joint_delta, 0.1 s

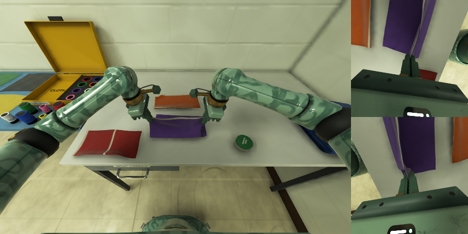R joints 83 37 -75 105 110 -106 9, 506 -128 899, 9 14 -99, 100 0 9, 2. L joints 68 31 -54 104 110 -120 10, 512 113 906, 9 -24 -97, -100 0 -9, 2. Torso joints 268. Base. Head 0 49. Camera 173 0 1300, 66 0 -75, 0 -100 0

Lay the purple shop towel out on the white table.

R496488503454521499469498 L508479498446507498475499 E500500
